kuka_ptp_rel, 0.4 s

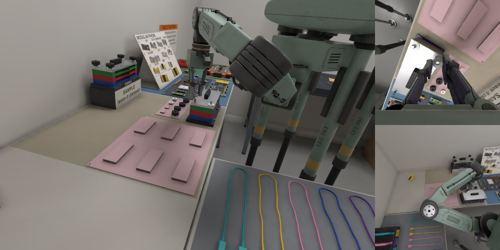R joints -32 108 60 132 -123 -98 -3, 453 -193 125, 0 0 -100, 97 -23 0, 22. Torso joints 605. Base. Camera 867 466 381, -45 -76 -46, -88 47 9

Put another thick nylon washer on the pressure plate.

PTP_REL {A1 -0.35, A2 -0.36, A3 0.10, A4 0.52, A5 0.26, A6 0.10, A7 -0.01}
GRIP(18.0)
